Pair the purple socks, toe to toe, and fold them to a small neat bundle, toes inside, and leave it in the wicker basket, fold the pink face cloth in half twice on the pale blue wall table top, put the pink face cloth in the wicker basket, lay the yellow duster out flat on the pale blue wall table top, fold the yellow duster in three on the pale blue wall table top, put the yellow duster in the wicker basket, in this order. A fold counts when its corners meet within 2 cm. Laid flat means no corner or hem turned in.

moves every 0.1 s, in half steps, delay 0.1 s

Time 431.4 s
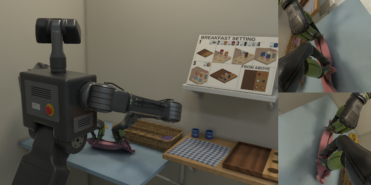C515 R478664604507599511413500549000t515537624i521552626m505551627r487548621l472549609e537595529 L445664616503599513403500524000t516465625i522449626m508450627r487453622l472451610e360572633

R516436518504522498500 L523436529504498498500e494470497
R514436518504522498500 L521436527504498498500e493478496
R512436516503522497500 L521434527504496498500e490486496
R512436516503520497500 L520436526504496498500e497484497
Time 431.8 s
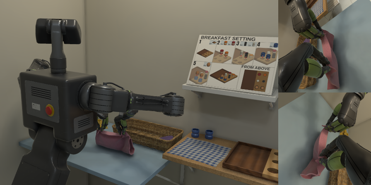C515 R481650608510599512422500563000t515537624i521552626m505551627r487547621l472549609e539588528 L450650623504599516402500522000t516465625i522449626m508450627r487453622l472451610e358567632

R512432519503520497500 L520432526504496498500
R512436516503518497500 L517434523504496498500
R511432515503516497500 L515432522506496500500
R511432515503516497500 L514432521506496500500
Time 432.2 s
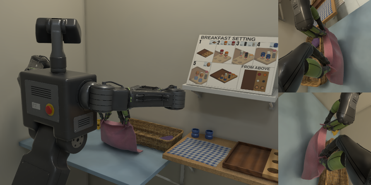C515 R484635612514598513432500573000t514537624i521552626m505551627r487547621l472549609e539580529 L454635629504598519402500519000t516465625i522449626m508450627r487453622l472451610e358561631

R511432515503516497500 L515432522504494498500
R511432515504516496500 L515432522503494500500
R511432518504516496500 L514432521504496501500m497513493e508468494
R511436515503514497500e492460512 L512436519506496500500e510468492
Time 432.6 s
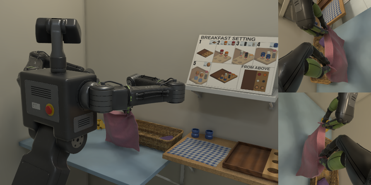C515 R486622616518597514440500580000t514537624i521552626m505551627r487547621l472549609e539575530 L457623634504598522401500516000t516465625i522449626m508450627r487453622l472451610e358556631

R509448511501512499500 L511448515504496498500
R505464507500508497500 L508462510
R503480503 L504480504500498500500
R501492499501502499500
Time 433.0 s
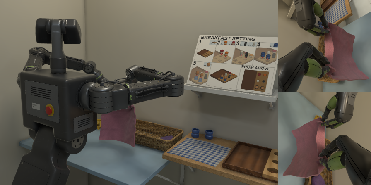C515 R488613619520597513446500584000t514537624i521552626m505551627r487547621l472549609e538568532 L460613637504597524401500514000t515465625i521448626m504451627r487453622l472451610e359551629

hold
hold
hold
hold
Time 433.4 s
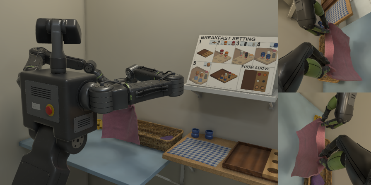C515 R488613619521597513447500585000t514537624i521552626m505551627r487547621l472549609e538567532 L460613637504597524401500514000t515465625i521448626m504451627r487453622l472451610e359551629

hold
hold
hold
hold
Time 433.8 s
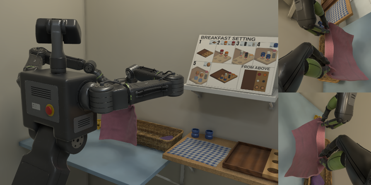C515 R488613619521597513447500585000t514537624i521552626m505551627r487547621l472549609e538567532 L460613637504597524401500514000t515465625i521448626m504451627r487453622l472451610e359551629

hold
hold
hold
hold
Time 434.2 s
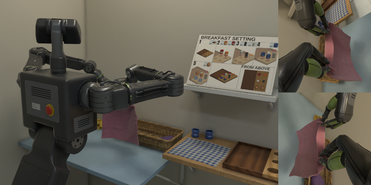C515 R488613619521597513447500585000t514537624i521552626m505551627r487547621l472549609e538567532 L460613637504597524401500513000t515465625i521448626m504451627r487453622l472451610e359551629

hold
hold
hold
hold
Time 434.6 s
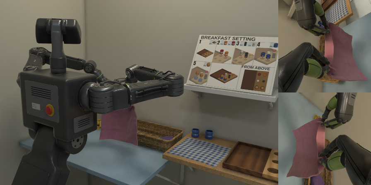C515 R488613619521597513447500585000t514537624i521552626m505551627r487547621l472549609e538567532 L460613637504597524401500513000t515465625i521448626m504451627r487453622l472451610e359551629

hold
hold
hold
hold
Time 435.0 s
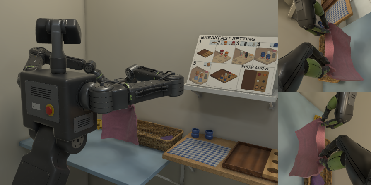C515 R488613619521597513447500585000t514537624i521552626m505551627r487547621l472549609e538567532 L460613637504597524401500513000t515465625i521448626m504451627r487453622l472451610e359551629

hold
hold
hold
hold
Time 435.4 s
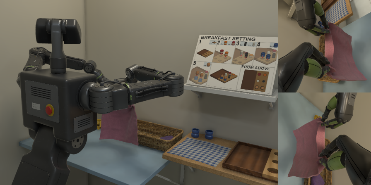C515 R488613619521597513447500585000t514537624i521552626m505551627r487547621l472549609e538567532 L460613637504597524401500513000t515465625i521448626m504451627r487453622l472451610e359551629

hold
hold
hold
R512498516 L511496515
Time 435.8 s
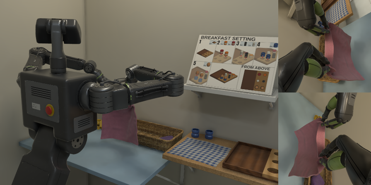C515 R488613619521597513447500585000t514537624i521552626m505551627r487547621l472549609e538567532 L460613637504597524401500513000t515465625i521448626m504451627r487453622l472451610e359551629

R523498534 L521496536
R529500545 L529498548501500501500
R530502547499500501500 L530502547e537506510
R521512527 L518512527500500500500
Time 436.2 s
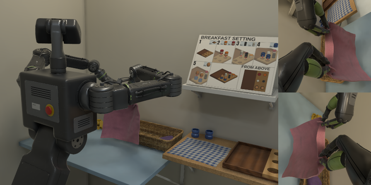C515 R493613627521597513447500585000t514537624i521552626m505551627r487547621l472549609e536569535 L465613645503597524401500514000t515465625i521448626m504451627r487453622l472451610e364552631

R504522504500500503500 L503524506
R491530481499500504500 L488528481497500500500
R481530464 L479530464
R475534456497500503500 L474534457497500500500
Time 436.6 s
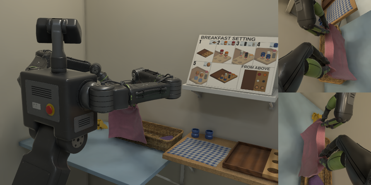C515 R494619627518598511447500585000t514537624i521552626m505551627r487547621l472549609e536572537 L465618645503597522401500514000t515465625i521448626m504451627r487453622l472451610e366555632

R472538453 L472538453494500500500
R472540450497500503500e511516483 L469542450493498502500e483508498
R471542449496502504500e509516481 L469542450e481504497
R471542449496500504500e508520483 L471542449496500502500e484514499
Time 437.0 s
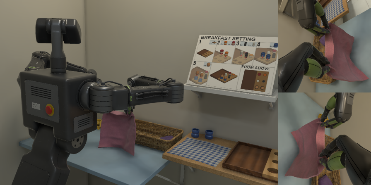C515 R487627617516598510447500585000t514537624i521552626m505551627r487547621l472549609e538575532 L459627635502598519401500513000t515465625i521448626m504451627r487453622l472451610e361557631

R471542449499500504500e508524483 L471542449496502502500e483520501
R471548449499498504500 L469548450496502502500e486522501
R471552452496496504500 L471554452494504500500e487528502
R472556453496496504500 L470558453494504500500
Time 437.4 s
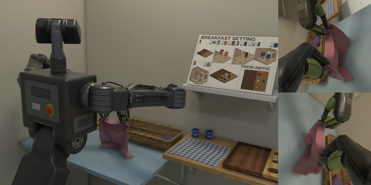C515 R480640605512599508446500584000t514537624i521552626m505551627r487547621l472549609e540582528 L451640624502599515401500515000t515465625i521448626m504451627r487453622l472451610e356562631

R472558453497494503500 L471560455496506502500
R472560453497494503500 L472560453496506502500
R474560454496494504500 L472560453496506502500
R472560453496494504500 L471560455496506502500
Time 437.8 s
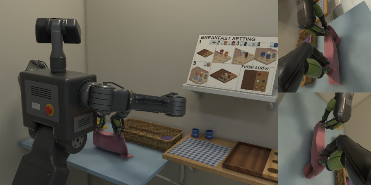C515 R474651597509599506442500582000t514537624i521552626m505551627r487547621l472549609e540589525 L446651615502599512402500519000t515465625i521448626m504451627r487453622l472451610e354569632

R474560454497494503500 L471560455494506500500
R475556456499494504500 L474558457494506500500
R477554460497494506500 L476556461494506503500
R478554461496494504500 L477554463494506503500
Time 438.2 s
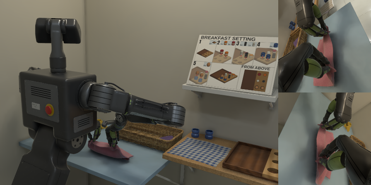C515 R468665587506600505439500579000t514537624i521552626m505551627r487547621l472549609e539599521 L439665606502600508403500524000t515465625i521448626m504451627r487453622l472451610e352579631

R479554464496494504500 L479552464493506502500
R481546467496494504500i498479490e494520495 L480546468494506500500
R485536472496494504500e496514496 L483538474496506502500
R488530478496496504500e496514496 L485530478496504502500
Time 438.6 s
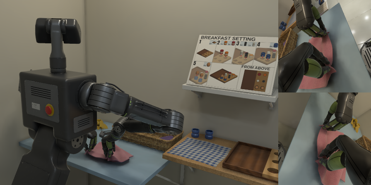C515 R463676580502600502435500576000t514537624i521552626m505551627r487547621l472549609e537605519 L435676599501600503404500528000t515465625i521448626m504451627r487453622l472451610e351587630

R489526479497496503500 L489524479496504502500
R492514488 L492514488
hold
L499498499500500500500
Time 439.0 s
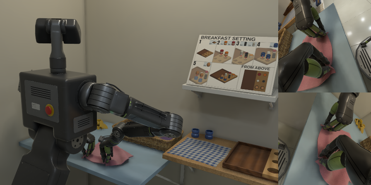C515 R461681577500600500433500574000t514537624i521552626m505551627r487547621l472549609e536608518 L433681596500600501405500530000t515465625i521448626m504451626r487453622l472451610e352590629

R501498499499500501500
hold
L501498499
R500498497
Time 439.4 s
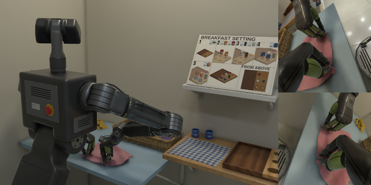C515 R461681577500600499433500574000t514537624i521552626m505551627r487547621l472549609e537608518 L433681596500600501405500531000t515465625i521448626m504451626r487453622l472451610e352590629

hold
R499494499 L501494499
R503478503497498503500 L504478504496502502500
R508460510495496506500 L508460510490504502500
R510452512493494507500 L510452512490506502500
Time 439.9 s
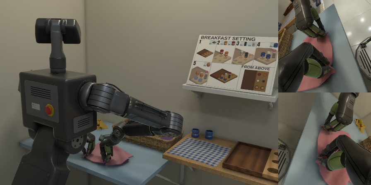C515 R462677578498600498432500574000t514537624i521552626m505551627r487547621l472549609e538604519 L433678596499600498405500532000t515465625i521448626m504451626r487453622l472451610e354584631

R509454511493494507500 L512454511492506503500e543422518
R508456510495496506500 L510454509490504505500e554416512
R508460510495496506500 L508458512492502503500e546418506
R506462508495496506500 L508462512494502503500e520452499
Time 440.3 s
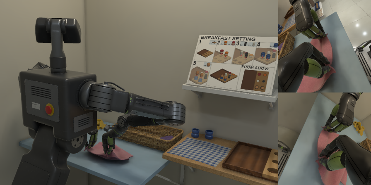C515 R463669580494600494430500571000t515537624i521552626m505551627r487547621l472549609e540596522 L435669599497600492407500536000t515465625i521448626m504452626r487453622l472451610e362571633

R505464507496496504500 L507464507493502502500e487490496
R505466507494498503500 L506464503493502502500e464516495
R506464508494498503500 L504462504492504503500e462520495
R505446507493496507500 L503446506489504503500e457524491
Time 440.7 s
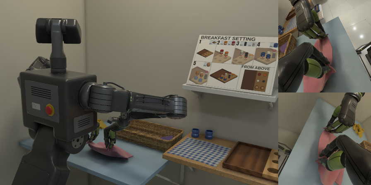C515 R465660582490599489428500569000t515537624i521552626m505551627r487547621l472549609e541588524 L437660601494599487407500537000t515465625i521448626m504452626r487453622l472451610e359567632

R506424508492498509500 L506424508489502503500e458512489
R507414507490498508500 L506414508489502503500
R506412505490498508500 L506412505487502505500
R503412503490500508500 L504412501487500505500
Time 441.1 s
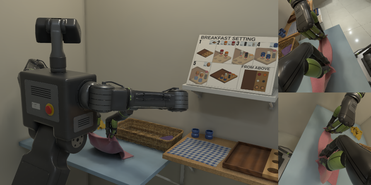C515 R466646584485598484427500568000t515537624i521552626m505551627r487547621l472549609e542582523 L437646603492598480408500539000t515465625i521449626m504452626r487453622l472451610e352567631

R503414500490500508500e503464500 L504412501489500503500
R500422494493500507500 L498420496492500503500e491472492
R495430490495500506500 L494430489493500505500e491468492
R491436483 L492436485494500503500e491476492
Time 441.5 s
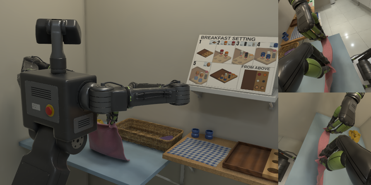C515 R466626584479595478427499568000t515537624i521552626m505551627r487547621l472549609e543572522 L437626603488595472408500539000t515465625i521449626m504452626r487453622l472451610e348560628

R489444479496500502500 L491444481496500502500e487484491
R491452481496500502500 L491450481496500502500e488486492
R492460485497500503500 L491460483e493488493
R495476490 L494476489
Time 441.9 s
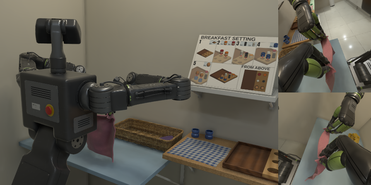C515 R464615581477594476427500568000t515537624i521552626m505551627r487547621l472549609e543568520 L436615600487594469408500539000t515465625i521449626m504452626r487453622l472451610e346558627

hold
hold
hold
hold
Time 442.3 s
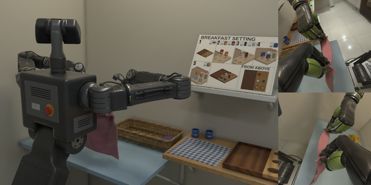C515 R464612580476594476427499568000t515537624i521552626m505551627r487547621l472549609e543567520 L435613599487594469408500539000t515465625i521449626m504452626r487453622l472451610e345557626

L500498497
hold
hold
hold
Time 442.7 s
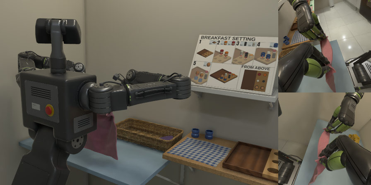C515 R464613580476594476427499568000t515537624i521552626m505551627r487547621l472549609e543567520 L435613599487594469408500539000t515465625i521449626m504452626r487453622l472451610e345557626

hold
hold
hold
hold
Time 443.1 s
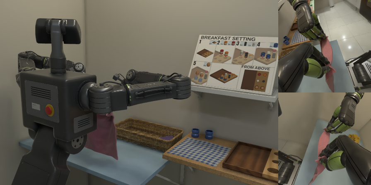C515 R464613580476594476427499568000t515537624i521552626m505551627r487547621l472549609e543567520 L435613599487594469408500539000t515465625i521449626m504452626r487453622l472451610e345557626

hold
hold
hold
hold
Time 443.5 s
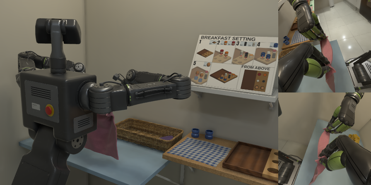C515 R464613580476594476427499568000t515537624i521552626m505551627r487547621l472549609e543567520 L435613599487594469408500539000t515465625i521449626m504452626r487453622l472451610e345557626

hold
hold
hold
hold
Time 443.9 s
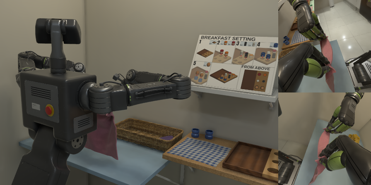C515 R464613580476594476427499568000t515537624i521552626m505551627r487547621l472549609e543567520 L435613599487594469408500539000t515465625i521449626m504452626r487453622l472451610e345557626

hold
hold
hold
hold
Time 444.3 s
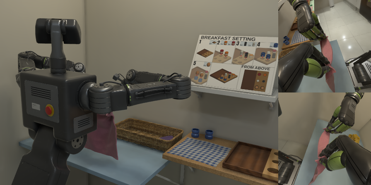C515 R464613580476594476427499568000t515537624i521552626m505551627r487547621l472549609e543567520 L435613599487594469408500539000t515465625i521449626m504452626r487453622l472451610e345557626

R491506486497500503500 L492506485496500502500
R483516474494500503500 L486514474493500502500
R483522471493500505500 L483520471492500503500
R488524478495500506500 L486524477494502503500
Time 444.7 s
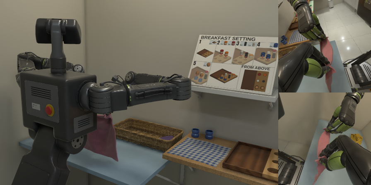C515 R461615577475593473427500568000t515537624i521552626m505551627r487547621l472549609e543568520 L433615596486593465408500539000t515465625i521449626m504452626r487453622l472451610e344558626

R501528501499500501500 L503528500
R517530526503500497500 L517530523503500500500
R524530539504500496500 L524530536507498498500e529504513
R524530539504500496500 L526530540508500497500e529504513
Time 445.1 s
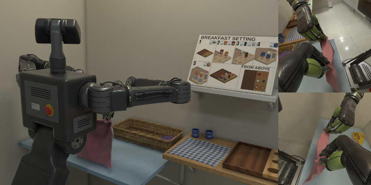C515 R463622579474593472427500568000t515537624i521552626m505551627r487547621l472549609e543572520 L434622597485592465408500539000t515465625i521449626m504452626r487453622l472451610e346561627

R524532539507500495500 L524534539508500497500e529508513
R524534539507500495500 L524536539e526514513
R525538541507500495500 L526538540506500497500e533516514
R526542543505500494500 L526542543508500497500
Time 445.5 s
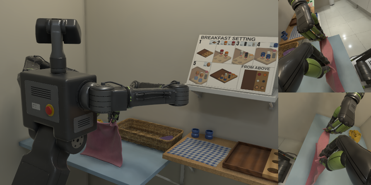C515 R468630588478594476427500568000t515537624i521552626m505551627r487547621l472549609e542576524 L440630607487594469408500539000t515465625i521449626m504452626r487453622l472451610e352563630

R527544541505500494500 L526544543508498497500
R527544541507500495500 L527544541508500497500
R525544541507500495500 L526544540508500497500
R523544540507500495500e486518525 L526544540508500497500
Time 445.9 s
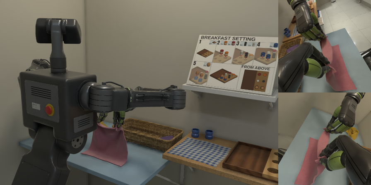C515 R475640598481596480427500568000t515537624i521552626m505551627r487547621l472549609e540582528 L447640616489596474408500540000t515465625i521449626m504452626r487453622l472451610e359568633

R524546539508500494500 L524546539510498498500
R524548539510500492500 L523548537511498497500e534522507
R523548537510500492500 L523548537511500497500e533524506
R524548536508502491500 L523550537511500497500
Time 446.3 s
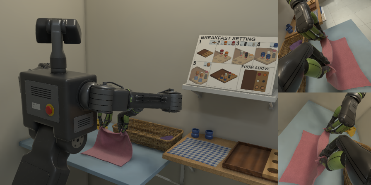C515 R481651607486598485426500568000t515537624i521552626m505551627r487547621l472549609e537586533 L453651625492598480408500539000t515465625i521449626m504452626r487453622l472451610e366573634

R523548534507502493500 L521550536513500495500
R521546536508500494500 L521546536511500494500
R520546534510500492500 L520546532510500495500
R518542530510500492500 L520542529511500497500e530526497
